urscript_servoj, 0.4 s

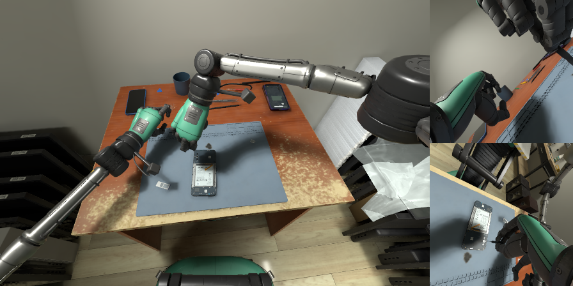R joints 93 15 -95 77 117 -76 -106, 457 62 846, 20 15 -97, -92 38 -13, 1, tips 13 35 124, 21 50 123, 4 52 123, -9 33 67, -19 34 62. L joints 9 39 -22 106 -19 -4 46, 574 161 824, 74 -24 -63, -53 37 -76, 11, tips 17 -29 106, 18 -65 108, 7 -44 74, -10 -40 66, -21 -39 60. Torso joints 217. Base. Head 0 44. Camera 148 0 1258, 60 0 -80, 0 -100 0
servoj([1.6200, 0.2565, -1.6574, 1.3401, 2.0401, -1.3286, -1.8464]) # right
rq_move(253) # right
set_thumb([0.013, 0.035, 0.124]) # right
set_index([0.021, 0.050, 0.123]) # right
set_middle([0.004, 0.052, 0.123]) # right
set_ring([-0.009, 0.033, 0.067]) # right
set_little([-0.019, 0.034, 0.062]) # right
servoj([0.1575, 0.6781, -0.3900, 1.8545, -0.3230, -0.0628, 0.7993]) # left
rq_move(227) # left
set_thumb([0.017, -0.029, 0.106]) # left
set_index([0.018, -0.065, 0.108]) # left
set_middle([0.007, -0.044, 0.074]) # left
set_ring([-0.010, -0.040, 0.066]) # left
set_little([-0.021, -0.039, 0.060]) # left
set_torso([0.217])
set_base([0.000, 0.000, 0.0000])
set_head([0.0025, 0.7664])

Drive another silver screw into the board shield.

servoj([1.6097, 0.1826, -1.6444, 1.2360, 2.0333, -1.4727, -2.0710]) # right
rq_move(255) # right
set_thumb([0.012, 0.038, 0.124]) # right
set_index([0.021, 0.049, 0.123]) # right
set_middle([0.004, 0.050, 0.122]) # right
set_ring([-0.009, 0.032, 0.068]) # right
set_little([-0.019, 0.033, 0.063]) # right
servoj([0.1584, 0.6794, -0.3902, 1.8563, -0.3222, -0.0637, 0.7999]) # left
rq_move(225) # left
set_thumb([0.017, -0.028, 0.106]) # left
set_base([0.000, 0.000, 0.0003])
set_head([0.0038, 0.7662])
